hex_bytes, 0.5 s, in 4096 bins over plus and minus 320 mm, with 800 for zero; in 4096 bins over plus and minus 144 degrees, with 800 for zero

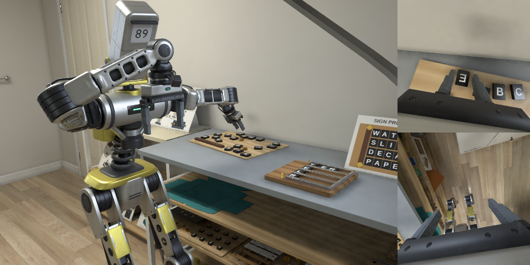R -105 212 945, 0 100 0, -70 0 -71, 110. L 226 465 1958, 46 82 34, 60 -1 -80, 40. Base. Camera 519, -1 24 97, 100 4 0

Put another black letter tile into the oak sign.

8008008008008008000007F07FE819800800800A37800800800
